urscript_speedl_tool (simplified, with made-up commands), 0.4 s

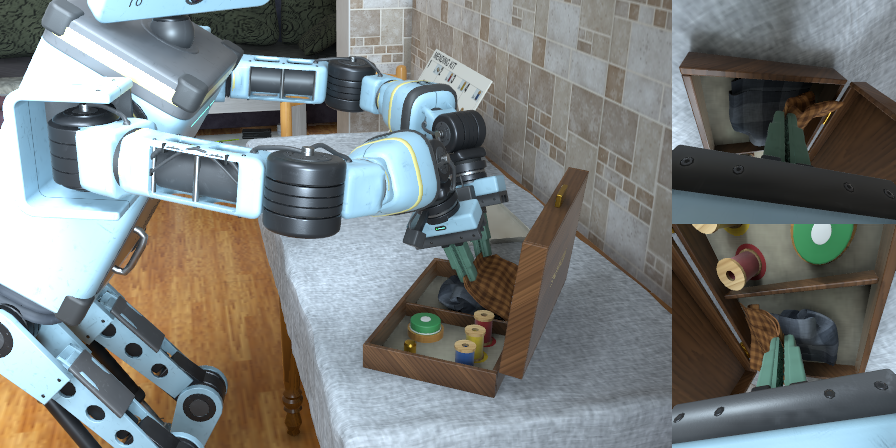R 209 572 1205, 40 91 9, -86 33 40, 4. L 249 571 1292, 19 91 -36, 86 -34 -39, 2. Base. Camera 658, 0 37 93, 100 1 0

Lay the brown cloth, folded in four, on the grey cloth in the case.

right: speedl(in_tool([0.014, 0.124, 0.052, -0.04, 0.00, 0.01]), a=5)
right: rq_move(240)
left: speedl(in_tool([0.013, -0.124, 0.050, 0.04, 0.00, -0.01]), a=5)
left: rq_move(255)
set_base([0.000, 0.000, 0.000])
